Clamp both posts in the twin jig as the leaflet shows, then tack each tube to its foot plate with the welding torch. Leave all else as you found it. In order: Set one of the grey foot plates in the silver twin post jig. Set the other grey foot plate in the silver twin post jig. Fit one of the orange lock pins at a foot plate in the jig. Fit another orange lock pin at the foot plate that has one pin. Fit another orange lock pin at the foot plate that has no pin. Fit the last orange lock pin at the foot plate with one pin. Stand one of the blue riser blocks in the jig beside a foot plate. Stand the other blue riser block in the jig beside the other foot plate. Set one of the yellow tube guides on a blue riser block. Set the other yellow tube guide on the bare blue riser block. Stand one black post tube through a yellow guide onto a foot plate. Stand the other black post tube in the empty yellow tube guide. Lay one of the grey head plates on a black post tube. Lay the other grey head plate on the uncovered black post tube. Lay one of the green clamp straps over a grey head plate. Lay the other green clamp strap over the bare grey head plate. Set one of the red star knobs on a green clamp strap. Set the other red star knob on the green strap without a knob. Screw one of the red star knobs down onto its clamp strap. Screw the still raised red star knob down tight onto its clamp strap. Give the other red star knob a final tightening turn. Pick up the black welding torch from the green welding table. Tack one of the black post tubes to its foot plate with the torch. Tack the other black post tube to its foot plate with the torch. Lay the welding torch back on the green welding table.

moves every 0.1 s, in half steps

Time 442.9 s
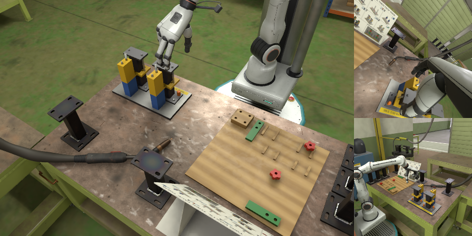C549 R492675484494600507434501425112t521500677i534633678m509633678r486557594l469555585e605627551

R555524462498462496500
R555528462500462496500
R555532462502464495500
R557534461501464493500
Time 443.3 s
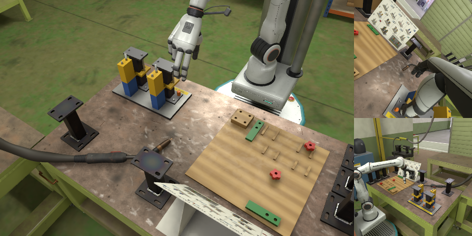C549 R504680476493600507458503409112t521500677i534633678m509633678r486557594l469555585e607628553

R560536459499462494500
R559536457499462494500
R559538457499462494500
R559540457499464494500
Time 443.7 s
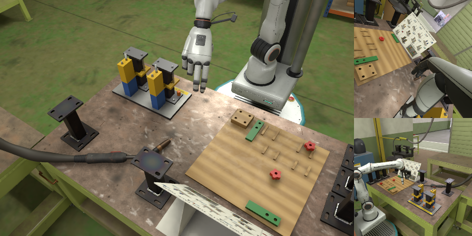C549 R517688467494600505486505401112t521500677i534633678m509633678r486557594l469555585e607628553

R559540457499464494500
R561540457499462494500
R561542457496462493500
R559542457497464495500
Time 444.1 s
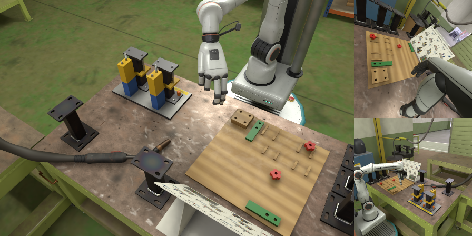C549 R530697458495600504514504401112t521500677i534633678m509633678r486557594l469555585e604627551

R559540457497464495500
R561542457499462494500
R559540457497462495500
R559542457497462495500
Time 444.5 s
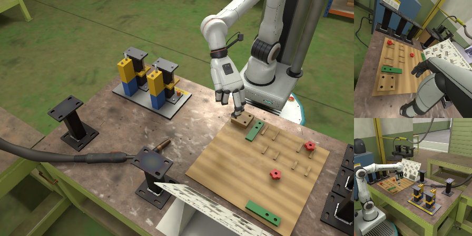C549 R543706449497600502541503409112t521500677i534633678m509633678r486557594l469555585e599627547

R561542457497464495500
R559544457498464496500
R561544457498462496500
R559542457498464496500
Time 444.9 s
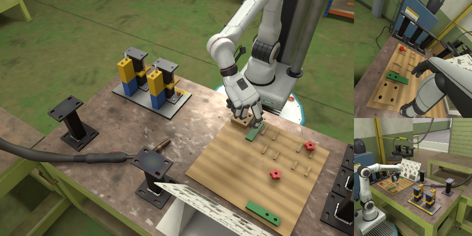C549 R557716439498600501566502424112t521500677i534633678m509633678r486557594l469555585e593628539

R554542460498468496500
R544540467498472496500
R528534480498482496500
R513528491499492498500
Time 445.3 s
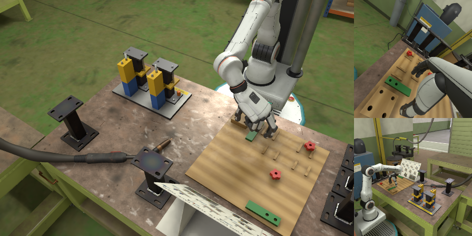C549 R567724432499600501580501440112t521500677i534633678m509633678r486557594l469555585e589630531

R503518501
hold
hold
hold
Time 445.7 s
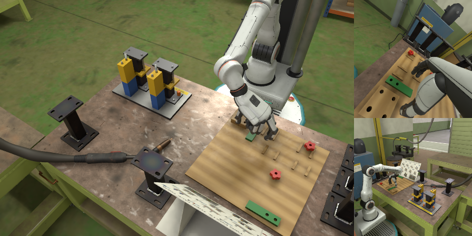C549 R567727432500600500580501440112t521500677i534633678m509633678r486557594l469555585e589630530

hold
hold
hold
R498498501
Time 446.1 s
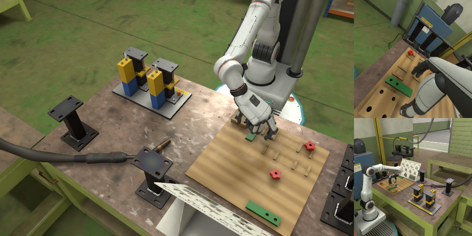C549 R567727432500600500580501440112t521500677i534633678m509633678r486557594l469555585e589630530

hold
R499498503
hold
hold
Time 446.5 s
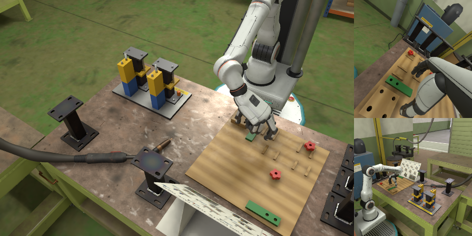C549 R567726432500600500580500440112t521500677i534633678m509633678r486557594l469555585e589630530

hold
hold
R503514501t500505500i500495500m500495500
R504530503499500498500t500510500i500489500m500489500
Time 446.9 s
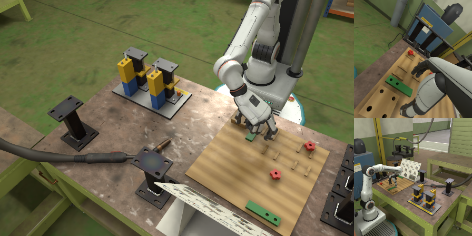C549 R567728432500600500580500440110t521501677i534632678m509632678r486557594l469555585e589630530

R504536503t500512500i500488500m500488500
R501530502t500511500i500488500m500488500
R503526501t500511500i500488500m500488500
R501524502t500510500i500488500m500488500
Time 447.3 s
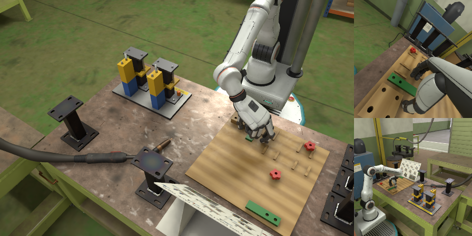C549 R567735432500600500580500440079t521515677i534616678m509616678r486557594l469555585e588631528

R501514502t500510500i500488500m500488500
R499502503498502501500t500509500i500488500m500488500
Rt500510500i500489500m500489500
R501504502t500511500i500494500m500495500
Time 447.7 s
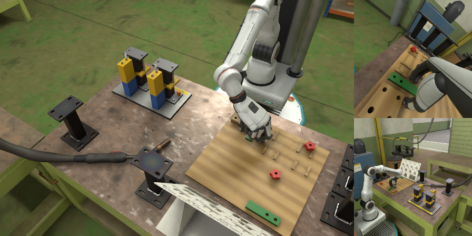C549 R567736432500600500580500439056t521524677i534602678m509601678r486557594l469555585e588631528

Rt500511500i500495500m500496500
Rt500513500i500491500m500493500
Rt500514499i500488500m500489500
Rt500516499i500493500m500495500
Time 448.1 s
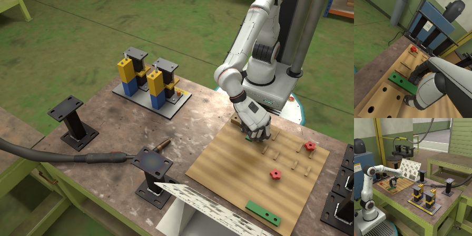C549 R567736432500600500579500439040t521531678i534593679m509593678r486557594l469555585e588631528

Rt500511499
R492506497499502498500t501512497i499493498m500495498r500500498l501500498
R479506490499508498500t502521493i498488496m499490496r500500496l501501496
R472504483500512500500r500500496
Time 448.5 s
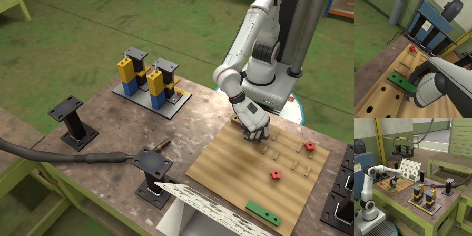C549 R566736431501600500578499437025t522542676i534589678m509589677r486557592l470556583e587631527

R466504481498514501500t500517495i498488497m499490497r500500496l501501496
R465502479498514501500t501514497i498490498m500492498r500500496l501501496
R465502479499514503500t501513497i498491498r500500496
R470504484499516503500t501512497m500494498r500501496l500501497
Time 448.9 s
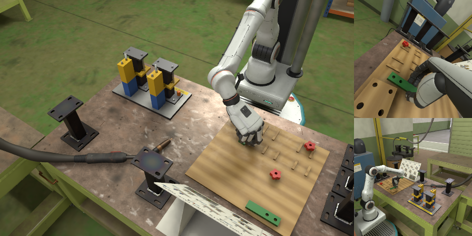C549 R560736426501600500571499430025t522541676i534588678m509587677r486557587l470557578e584633524

R476504492499516503500t500512497i499493498r500501496l500501497
R482504500499514503500m500495498r500501496l500501497
R487504504499514503500t500511497r499501496l500501497
R490504507499516503500l500501497
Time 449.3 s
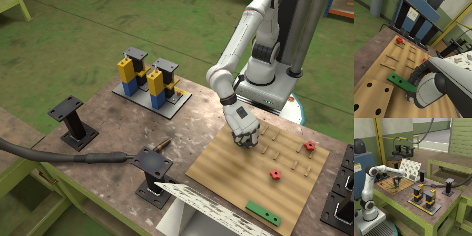C549 R556736425501600500563499422025t522541676i534588678m509588677r486558582l470559574e584632525

R491504509499516503500r499502498
R491504509501514502500
R491504509501514502500t501510498r500502499
R491504509501514502500r500502499
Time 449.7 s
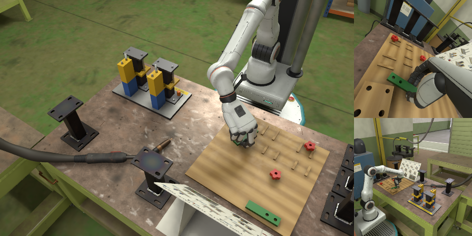C549 R555736426501600500554499416025t521541676i534588678m509588678r486560580l469559572e586631528

R489504510501514502500
R491504509501514502500
R491504509501514502500
R491504509501514502500
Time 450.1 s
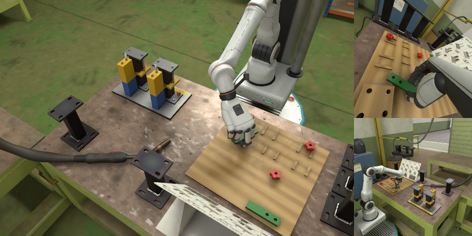C549 R553736427501600500545499410025t521541676i534588678m509588678r486561579l469559572e588630531

R492504511499516503500
R492504511499516503500
R491502509501514502500
R491502509500514500500
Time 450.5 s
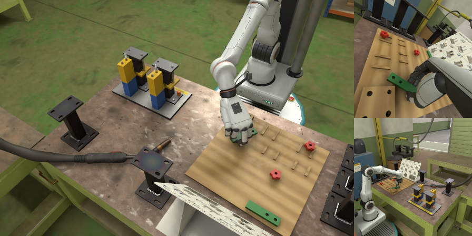C549 R552736429501600499534499406025t521541676i534588678m509588678r486561579l469559572e590629534

R491502509500514500500
R491502509501514502500
R493502508501516502500
R493502508501516502500
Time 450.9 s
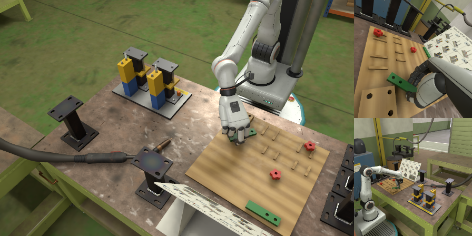C549 R550736430501600500524499403025t521541676i534587678m509588678r486561579l469559572e592629536

R493502508500514500500
R494502510500514500500
R491502509501514502500
R493502508501514502500
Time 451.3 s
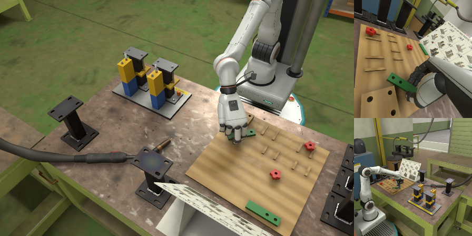C549 R549736431501600500513500401025t521541676i534587678m509588678r486561579l469559572e593628539

R493502508499516503500
R493502508499516503500
R491502509500514500500
R493502508500514500500
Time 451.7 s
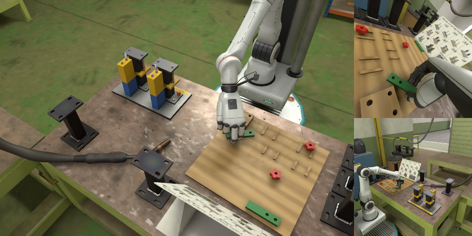C549 R547736432501600499502499400025t521541676i534587678m509588678r486561579l469559572e595628541

R493502508501514502500
R494502510501514502500
R491502509500516500500t502510498i499494499
R489502510500516500500
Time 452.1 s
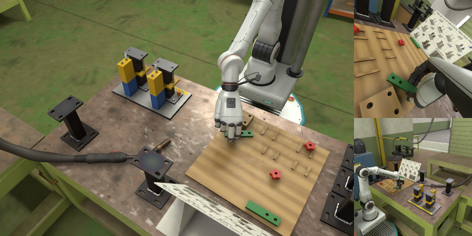C549 R546736434501600499491499400025t521541676i534587678m509588678r486561579l469559572e597628543

R488502512501514502500
R486502516501514502500
R482502518501514502500
R478502520501514502500
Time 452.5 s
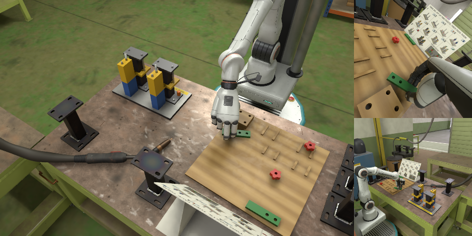C549 R543736436501600499481499402025t522541676i534587679m509588678r486561579l469559572e598627545

R478502520501514502500
R486502516501512502500
hold
hold
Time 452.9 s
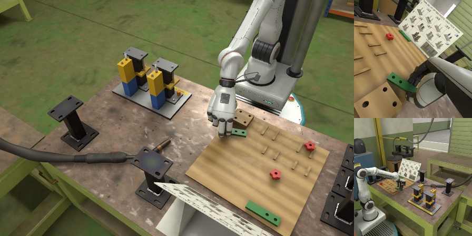C549 R540736439500600499473499404025t522541676i534587679m509588678r486561579l469559572e599627547

R497502504
R491502509502506499500
R485502514502512499500
R480502519501514502500
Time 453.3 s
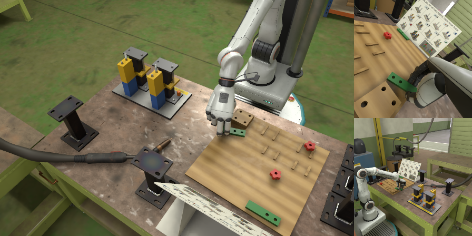C549 R539736440501600499469500405025t522541676i534587679m509588677r486561579l469559572e599627547

R481502520501514502500
R481502520501514502500
R480502519501514502500
R482502518501514502500
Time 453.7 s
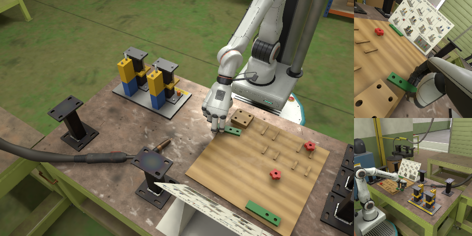C549 R535736444500600499459499409025t522541676i534587679m509588677r486561579l469559572e601627549

R484502517503516501500
R491502513502514499500
R495502509501514502500
R497502508501514502500
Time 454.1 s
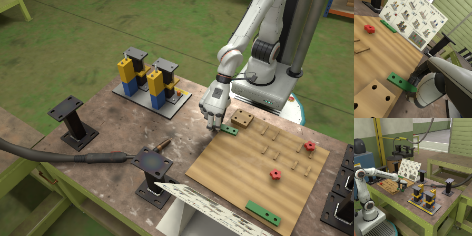C549 R532736446501600499451499413025t522541676i534587679m509588677r486561579l469559572e602627550

R499502507503514501500
R497502508503514501500
R495502509501514502500
R490500512
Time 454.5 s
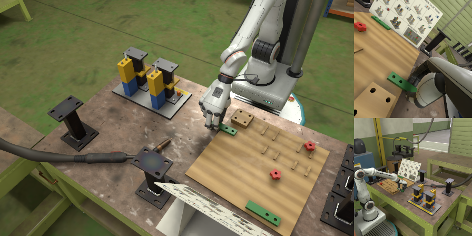C549 R532737447500600499440499420025t522541676i534587679m509588677r486561579l469559572e603627551

R485500514
R481500516
R481500516
R483500515
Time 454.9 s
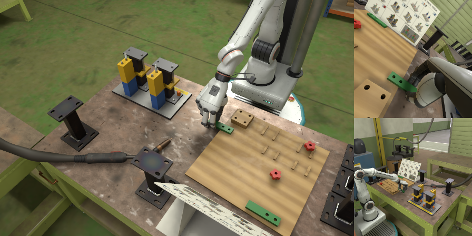C549 R528737450500600499440499420025t522541676i534587679m509587677r486561579l469559572e603627551

R485500514500502500500
R491498509
hold
R498498501
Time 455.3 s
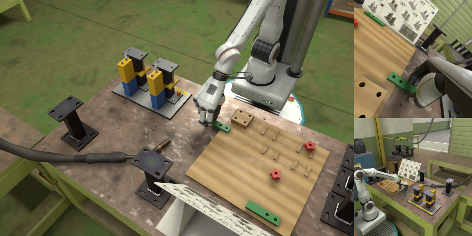C549 R526737452500600499439499421025t522541676i534587679m509587677r486561579l469559572e603627551

hold
hold
hold
hold
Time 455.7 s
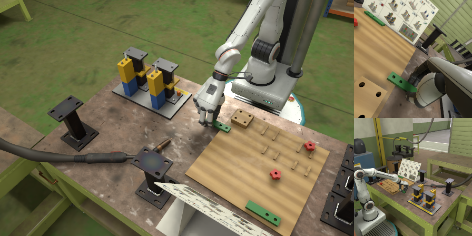C549 R526737452500600499439499421025t522541676i534587679m509587677r486561579l469559572e603627551

hold
hold
hold
hold
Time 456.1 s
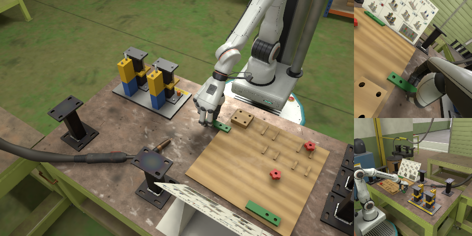C549 R526737452500600499439499421025t522541676i534587679m509587677r486561579l469559572e603627551

hold
hold
hold
hold
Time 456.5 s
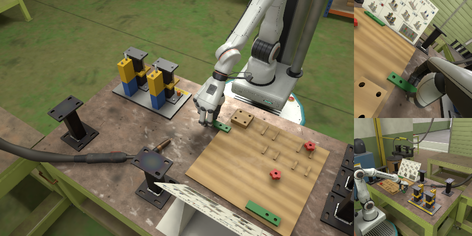C549 R526737452500600499439499421025t522541676i534587679m509587677r486561579l469559572e603627551

hold
hold
hold
hold
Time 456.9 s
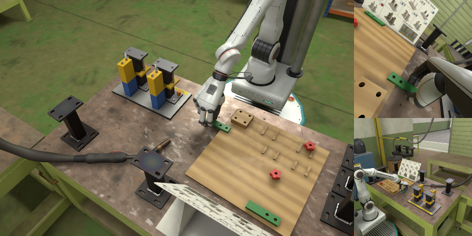C549 R526737452500600499439499421025t522541676i534587679m509587677r486561579l469559572e603627551

hold
hold
Rt500510497i499494497m499496498
hold
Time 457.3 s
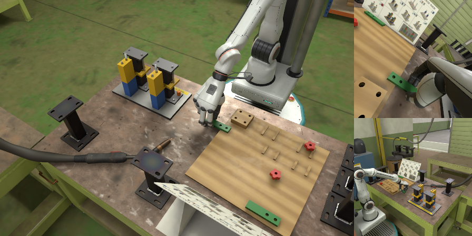C549 R526737452500600499439499421025t522541676i534587678m509587677r486561579l469559572e603627551

hold
R500496500t500510498i499495499
R502484499t500505499i500497499m500498499
R505474497t501500500i500500501m501500500
